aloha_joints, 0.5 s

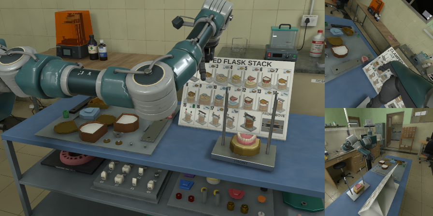R joints 118 96 -93 85 105 -84 -34, 413 -538 1131, -1 0 -100, 91 41 -1, 96, tips 15 -11 123, 23 100 126, 6 105 125, -10 40 66, -21 39 60. Torso joints 707. Base. Camera -450 -696 1397, 86 29 -41, 31 -95 -2
[2.054, 1.684, -1.616, 1.482, 1.839, -1.473, -0.587, 1.00, 0.015, -0.011, 0.123, 0.023, 0.100, 0.126, 0.006, 0.105, 0.125, -0.010, 0.040, 0.066, -0.021, 0.039, 0.060, 0.707, 0.000, 0.000, 0.000]

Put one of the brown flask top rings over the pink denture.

[2.048, 1.663, -1.840, 1.717, 1.979, -1.300, -0.738, 1.00, 0.015, -0.011, 0.123, 0.023, 0.104, 0.125, 0.006, 0.105, 0.125, -0.010, 0.041, 0.065, -0.021, 0.039, 0.059, 0.707, 0.000, 0.000, 0.000]
